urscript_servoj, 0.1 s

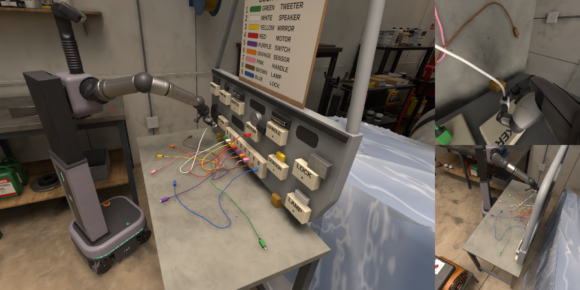R joints 141 65 2 73 -32 -27 -121, 524 -538 139, 45 -59 -67, 42 80 -42, 4, tips 13 27 91, 15 49 93, 6 38 53, -8 37 47. Torso joints 807. Base. Camera -410 -1306 673, 69 55 -48, 63 -77 3
servoj([2.4564, 1.1378, 0.0425, 1.2701, -0.5538, -0.4703, -2.1042])
rq_move(244)
set_thumb([0.013, 0.027, 0.091])
set_index([0.015, 0.049, 0.093])
set_middle([0.006, 0.038, 0.053])
set_ring([-0.008, 0.037, 0.047])
set_torso([0.807])
set_base([0.000, 0.000, 0.0000])

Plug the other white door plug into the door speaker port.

servoj([2.3611, 1.1325, 0.1299, 1.2034, -0.5253, -0.4897, -2.1337])
rq_move(255)
set_thumb([0.016, 0.049, 0.076])
set_index([0.020, 0.028, 0.075])
set_middle([0.006, 0.037, 0.053])
set_base([0.000, 0.000, 0.0003])
